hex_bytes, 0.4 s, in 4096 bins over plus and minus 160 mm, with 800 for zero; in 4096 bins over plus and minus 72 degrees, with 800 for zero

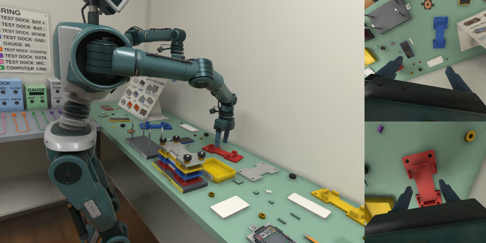R 230 396 1030, 1 100 1, 62 -1 78, 68. L -26 141 1230, 1 100 0, -2 0 100, 110. Base. Camera 1269, 3 29 96, 99 -11 0

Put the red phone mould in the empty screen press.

8037CE95F80080080E60B800800800800800800000800800800
